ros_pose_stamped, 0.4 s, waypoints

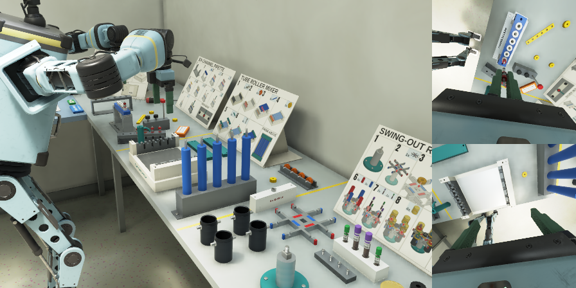R 395 -365 1093, 0 0 -100, 0 -100 0, 110. L 415 215 1040, 0 0 -100, 99 17 0, 11. Base. Camera -63 -1651 1508, 42 82 -38, 89 -45 0
right_pose: {position: {x: 0.3952, y: -0.3655, z: 1.0931}, orientation: {x: -1.000, y: 0.000, z: 0.001, w: 0.001}}
right_gripper: {position: 0.1100}
left_pose: {position: {x: 0.4149, y: 0.2151, z: 1.0402}, orientation: {x: 0.646, y: 0.764, z: -0.001, w: 0.000}}
left_gripper: {position: 0.0115}
base: {forward: 0.0000, left: 0.0000, turn_left: 0.000}

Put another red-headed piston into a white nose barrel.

right_pose: {position: {x: 0.3956, y: -0.3657, z: 1.0928}, orientation: {x: -1.000, y: 0.000, z: 0.001, w: 0.001}}
left_pose: {position: {x: 0.4172, y: 0.2327, z: 0.9927}, orientation: {x: 0.703, y: 0.711, z: -0.001, w: -0.003}}
left_gripper: {position: 0.0005}
base: {forward: 0.0001, left: -0.0001, turn_left: 0.000}
